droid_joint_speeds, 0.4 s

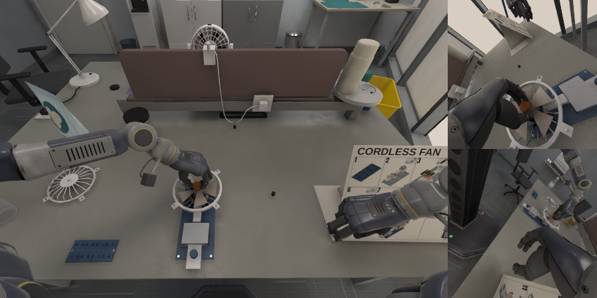R joints 103 81 -94 114 117 -83 -81, 270 -303 134, 0 0 -100, 0 100 0, 34, tips 15 22 125, 24 71 125, 6 71 125, -10 40 66, -21 39 60. L joints 46 88 -105 97 114 -46 -47, 434 85 97, 0 0 -100, -9 100 0, 16, tips 15 -30 124, 24 -62 125, 6 -61 125, -10 -42 56, -22 -42 51. Torso joints 513. Base. Head 0 48. Camera 111 0 622, 67 0 -74, 0 -100 0

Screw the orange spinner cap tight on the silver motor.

[0.00, 0.01, 0.02, 0.01, 0.01, -0.01, 0.01, 0.65, 0.000, 0.000, 0.000, 0.000, 0.000, 0.000, 0.000, 0.000, 0.000, 0.000, 0.000, 0.000, 0.000, 0.000, 0.000, -0.61, -0.16, 0.27, -0.87, 0.39, -1.38, -1.85, 0.99, 0.000, 0.000, 0.000, 0.000, 0.000, 0.000, 0.000, 0.000, 0.000, 0.000, 0.000, 0.000, 0.000, 0.000, 0.000, -0.005, 0.000, 0.000, 0.000, 0.00, 0.00]
